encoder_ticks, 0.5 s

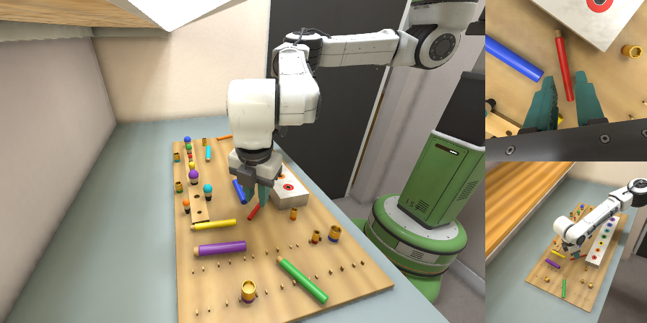R joints 13 88 -98 80 93 -93 22, 891 176 978, -14 -15 -98, -70 71 -1, 24. Torso joints 467. Camera 1030 531 1293, -24 -83 -51, -96 28 1
2199,3049,931,2956,3110,993,2299,24,467

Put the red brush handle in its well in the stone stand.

2374,3021,934,3217,2948,1188,2402,20,467
